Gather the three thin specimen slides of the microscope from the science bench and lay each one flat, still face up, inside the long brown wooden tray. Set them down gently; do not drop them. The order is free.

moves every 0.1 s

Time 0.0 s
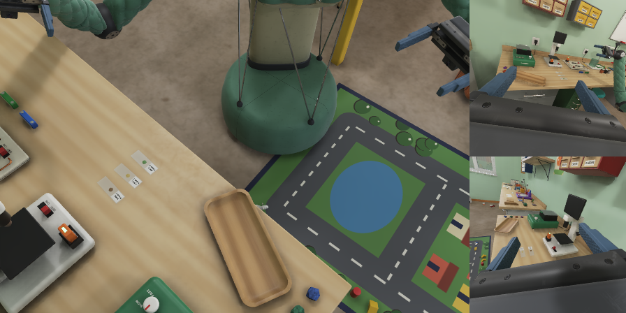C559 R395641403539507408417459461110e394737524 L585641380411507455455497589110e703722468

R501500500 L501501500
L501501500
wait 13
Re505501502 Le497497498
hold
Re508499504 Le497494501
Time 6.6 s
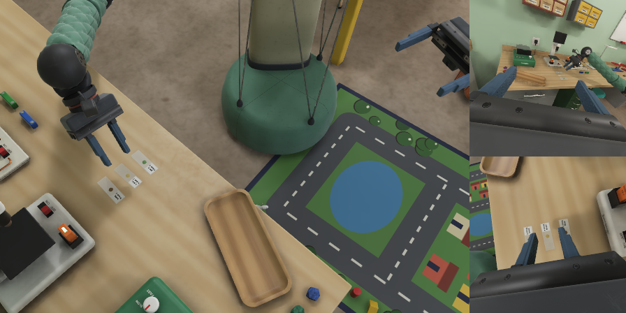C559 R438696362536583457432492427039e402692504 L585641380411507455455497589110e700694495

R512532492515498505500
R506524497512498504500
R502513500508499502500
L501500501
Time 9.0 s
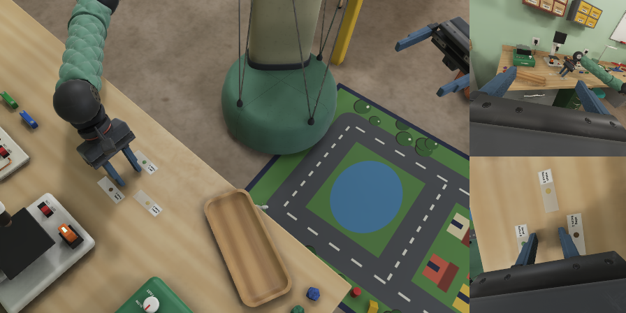C559 R441711361533590471433500425039e405692497 L585641380411507455455497589110e700694495

hold
hold
R500494500
R501488500
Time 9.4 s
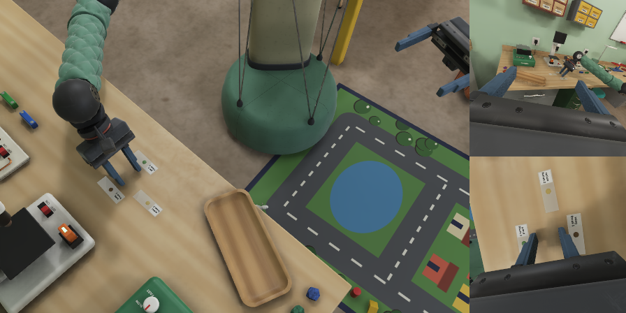C559 R441711361533590471433500425039e405692497 L585641380411507455455497589110e700694495

R504483495
R509484490499500500500
R517486480
R523489472
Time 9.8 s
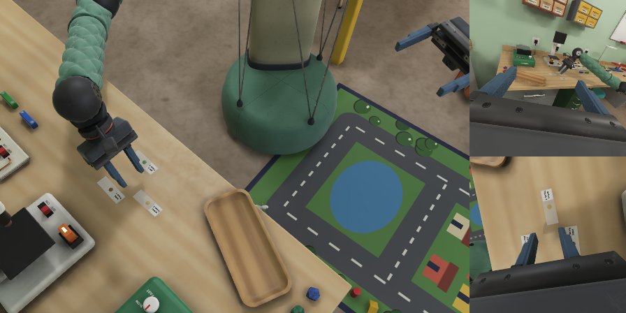C559 R445704355533589470433500425039e407691491 L585641380411507455455497589110e700694495

R525494469
R522499472500501500500
R517503479
R512505486
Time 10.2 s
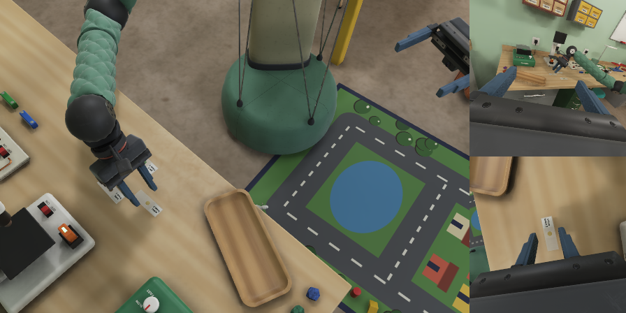C559 R453704345533590470433500426039e414691479 L585641379411507455455497589110e700694495

R506503494
hold
hold
R501499501
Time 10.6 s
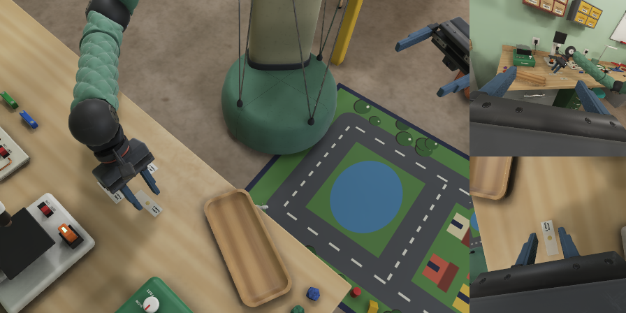C559 R454705343533589470433500426039e416692478 L585641380411507455455497589110e700694495

hold
hold
R501499501
hold
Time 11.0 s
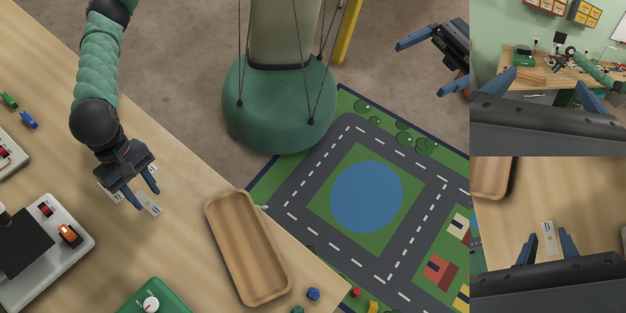C559 R454705343533589470433500426039e416692478 L585641380411507455455497589110e700694495

R501500501
R501507501
R501513501
R501514501500500499500
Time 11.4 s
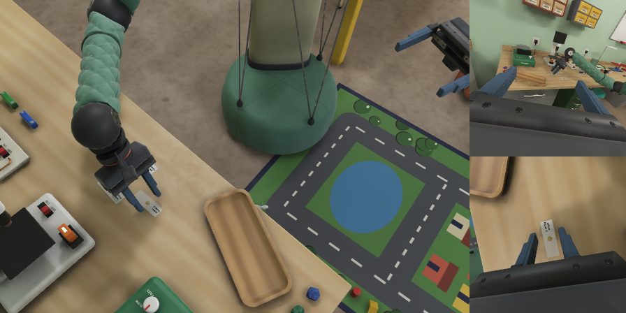C559 R454708344533589470433500426039e416693479 L585641380411507455455497589110e700694495

R500510501
R500507501
R501504500
R501501500
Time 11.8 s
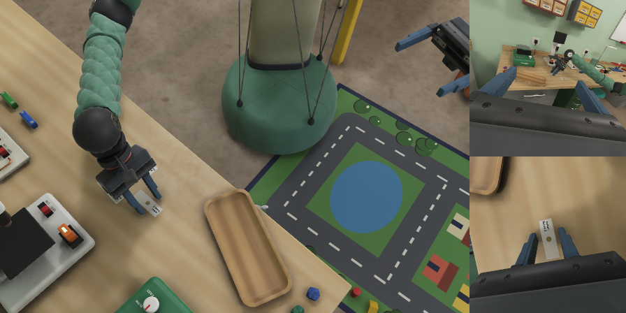C559 R454711344534589470433500426039e417694480 L585641380411507455455497589110e700694495

hold
hold
R501500501500500500482
hold
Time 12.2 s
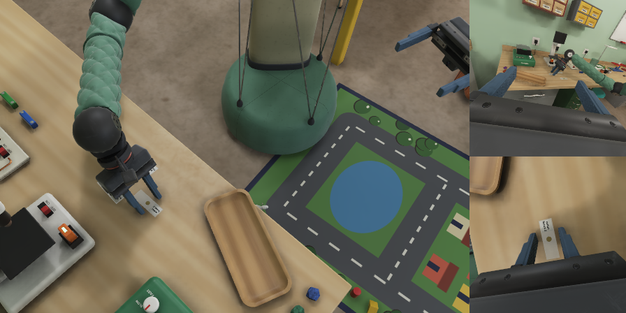C559 R454711344534589470433500426039e417694480 L585641380411507455455497589110e700694495

hold
hold
hold
R501500500
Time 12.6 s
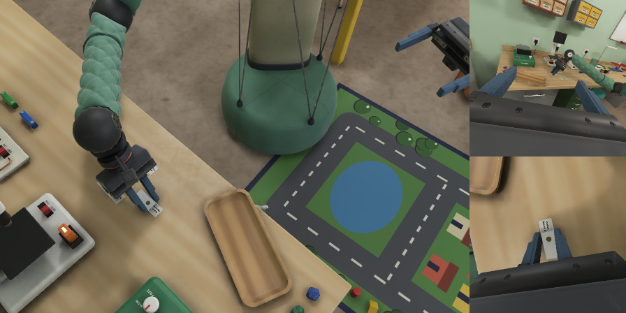C559 R454711344534589470433500426025e417694480 L585641380411507455455497589110e700694495

R501500500500500500495
hold
hold
R501495501
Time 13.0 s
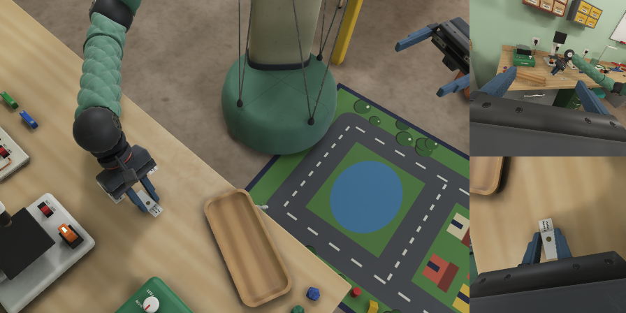C559 R454711344534589470433500426025e417694480 L585641380411507455455497589110e700694495

R502488501
R507479499500498500500
R515475497500496500500
R531476494500495501500e507493483
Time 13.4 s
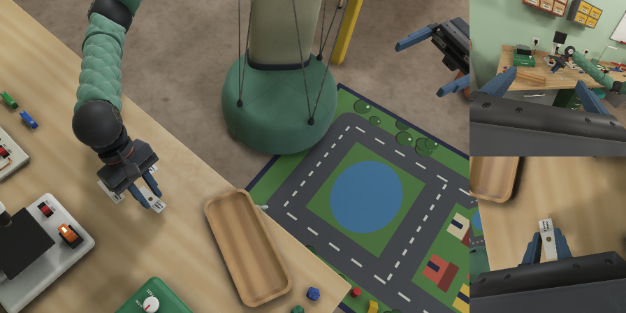C559 R458704343535589471435500424024e417692477 L585641380411507455455497589110e700694495

R546478491500495501500e514496478
R555484489500495500500e522499475
R557490488500495499500e526503476
R556495488500495500500e527503478
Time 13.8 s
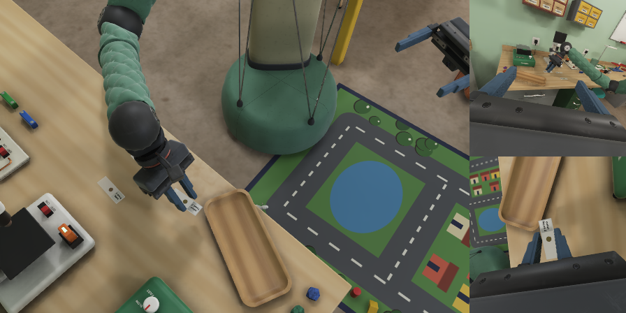C559 R477698339536589473440500420024e426691466 L585641379411507455455497589110e700694495

R556500489500495500500e528503479
R552504490499495500500e526504483
R546509492499495500500e524504487
R532512494500496500500e516504492
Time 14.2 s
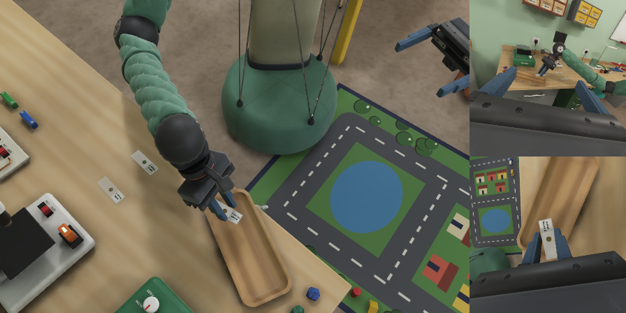C559 R499701334538589476447500415024e437693458 L585641380411507455455497589110e700694495

R520514497500497500500
R509509499
hold
hold
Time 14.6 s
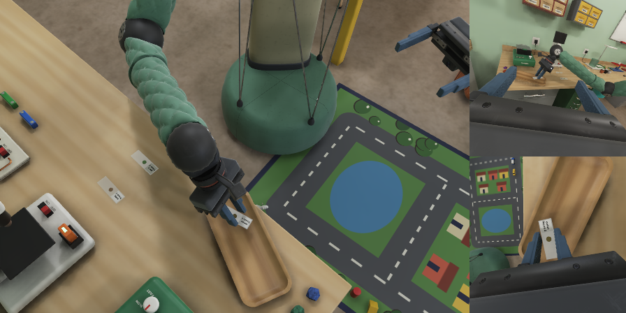C559 R503704333539589477448500414024e440694457 L585641380411507455455497589110e700694495

R501500501
R501500501
hold
R500503500
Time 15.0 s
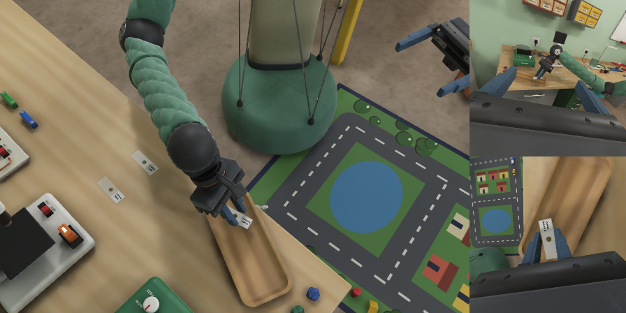C559 R503704333539589477448500414024e441694457 L585641380411507455455497589110e700694495

R501510498
R502514498
R501513499
R501508501
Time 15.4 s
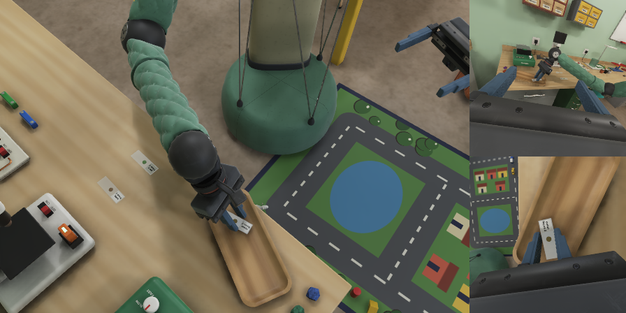C559 R503709332539589477448500414024e442695458 L585641379411507455455497589110e700694495

R501505501
R501503501
hold
hold
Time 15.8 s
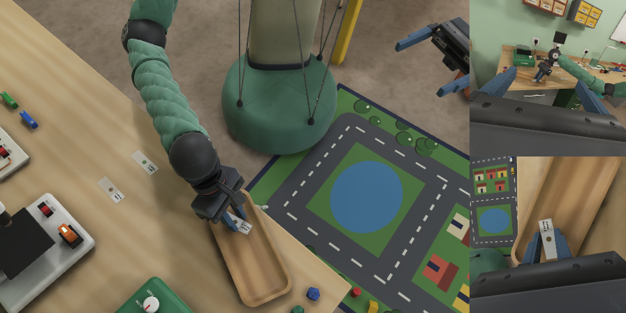C559 R503710332539589477448500414024e442695458 L585641380411507455455497589110e700694495

R501499501
R501499501500500500514
R501499501500500500507
hold
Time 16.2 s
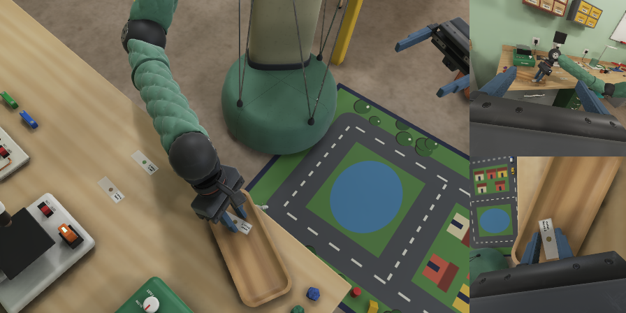C559 R503710332539589477448500414028e442695458 L585641379411507455455497589110e700694495

hold
hold
hold
R500493500
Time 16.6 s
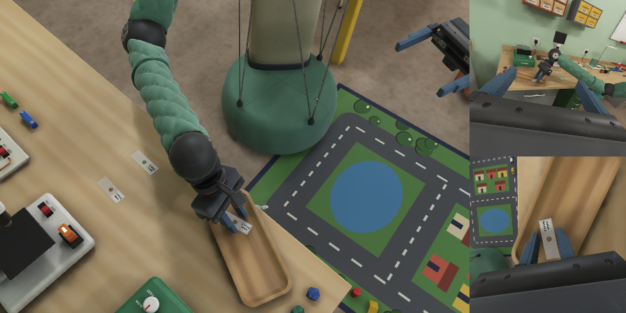C559 R503710332539589477448500414031e442695458 L585641380411507455455497589110e700694495

R500487501
R495481504500501500500
R489479509500503500508
R477479517500504500500
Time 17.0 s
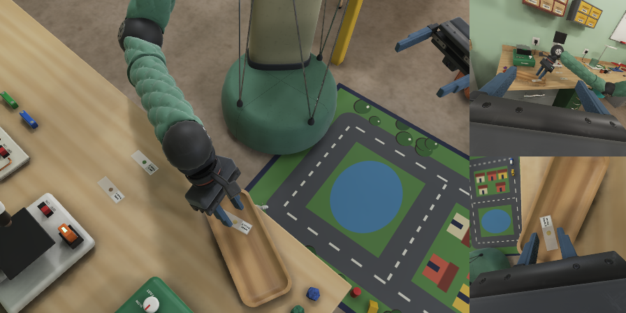C559 R501704334538589476447500415035e440694458 L585641379411507455455497589110e700694495

R467483525500504500500
R461487529500504500500e465499529
R459491530500504500500
R458495530501504501500
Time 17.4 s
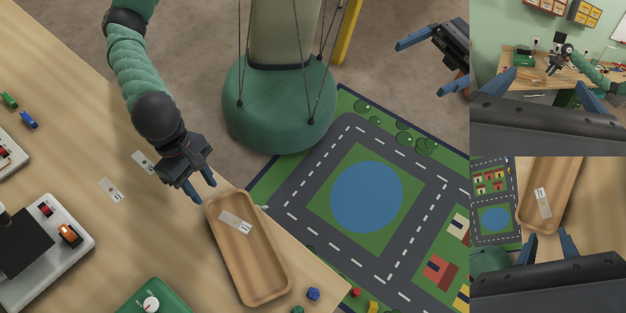C559 R486698344537589473442500419039e427694469 L585641380411507455455497589110e700694495

R459498531501504500500
R459499530500504500500
R459501530500504500500
R459503530501504500500
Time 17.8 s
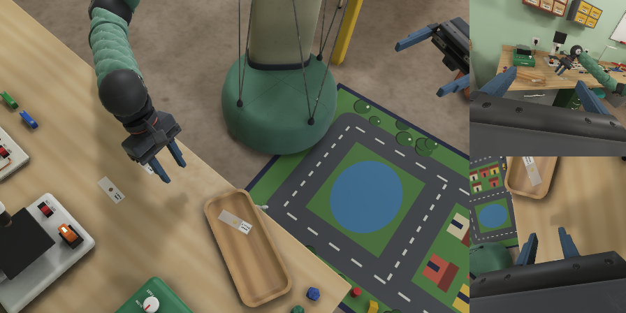C559 R466698358535589471437500423039e416694483 L585641380411507455455497589110e700694495

R460506530501505500500
R463509527500505501500e475496540
R469511523500504501500
R476513517500503501500
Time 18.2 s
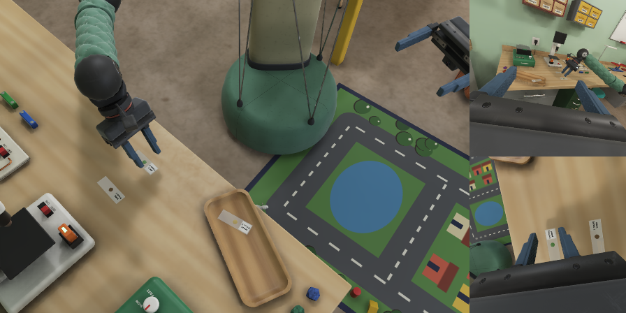C559 R451702368533589469432500427039e406693498 L585641380411507455455497589110e700694495

R487513510500503500500
R494508504
R498504502
hold
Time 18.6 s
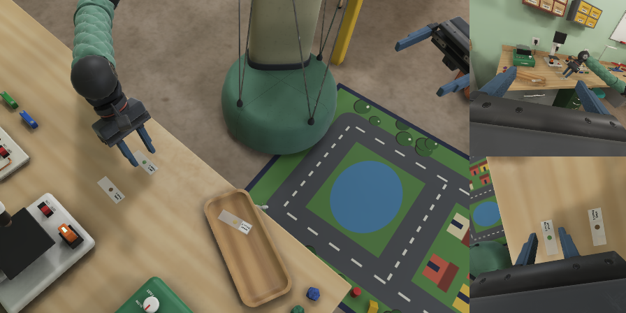C559 R449705370532589469430500429039e405694503 L585641380411507455455497589110e700694495

L502500500
hold
hold
hold
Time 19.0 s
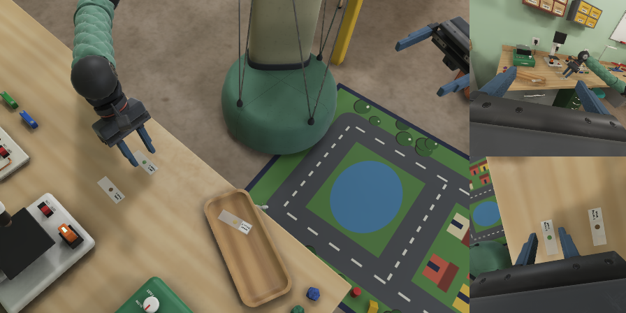C559 R449705370532589469430500429039e405694503 L585640380411507455455497589110e700694495

R502500499
hold
L501501500
hold
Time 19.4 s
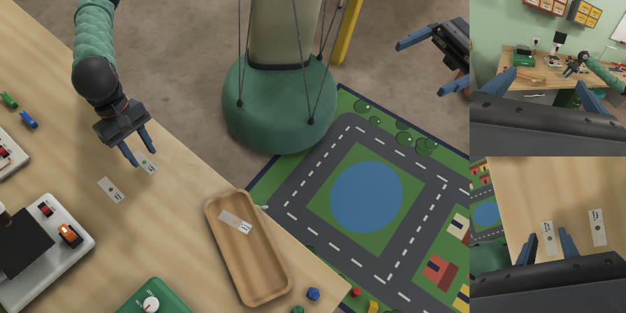C559 R449705370532589469430500428039e405694503 L585641380411507455455497589110e700694495

hold
hold
hold
hold
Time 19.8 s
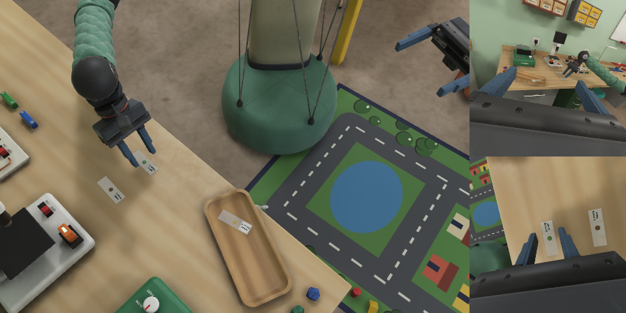C559 R449705370532589469430500428039e405694503 L585641380411507455455497589110e700694495

hold
R501506501
R501513501501500500500
R501514501
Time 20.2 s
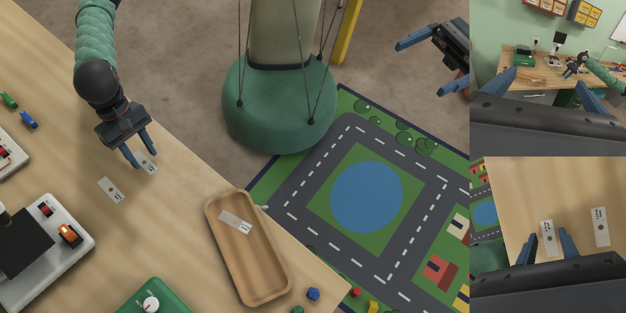C559 R449709370532590469430501428039e406695503 L585641380411507455455497589110e700694495

R501511500
R501507500
R501505500
hold
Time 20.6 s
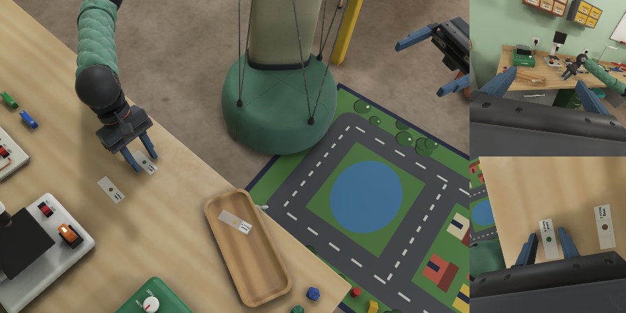C559 R449711370532590469430501428039e406695504 L585641380411507455455497589110e700694495

hold
hold
R501500500500500500482
hold
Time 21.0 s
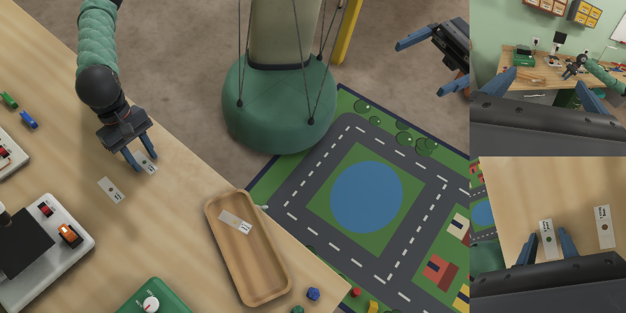C559 R449711370532590469430500428039e406695504 L585641380411507455455497589110e700694495

hold
hold
hold
R501500500500500500495
